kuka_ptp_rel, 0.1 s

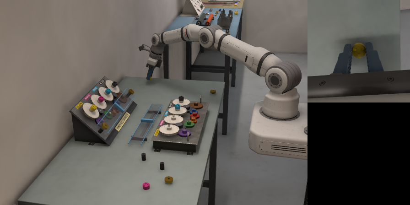R joints 32 70 39 11 57 -39, 763 -398 37, 29 1 -96, 3 -100 0, 23. Torso joints 503. Base. Camera 105 1619 823, 28 -87 -41, -96 -29 -3

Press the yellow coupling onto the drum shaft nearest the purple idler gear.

PTP_REL {A1 -0.67, A2 -3.85, A3 5.23, A4 -0.25, A5 -1.64, A6 1.43}
GRIP(0.5)
